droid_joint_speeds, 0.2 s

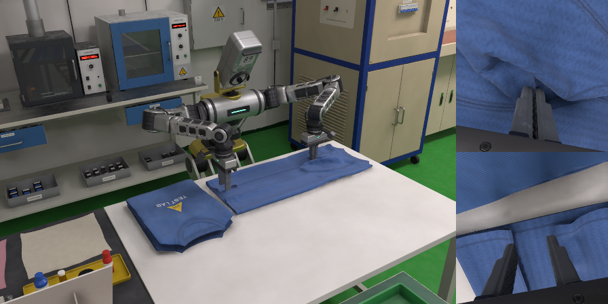R joints 119 51 -114 95 -73 87 -50, 466 -272 62, 0 0 -100, -100 1 0, 36. L joints 113 47 -110 110 -76 83 -119, 415 192 25, 0 0 -100, 3 -100 0, 2. Torso joints 236. Base. Camera 1686 -907 854, -79 43 -43, 49 87 -3

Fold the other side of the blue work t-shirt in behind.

[0.00, 0.00, 0.00, 0.00, 0.00, 0.00, 0.00, 0.67, 0.02, 0.02, 0.01, 0.02, 0.01, 0.02, 0.00, 0.96, 0.000, 0.000, 0.000, 0.00]
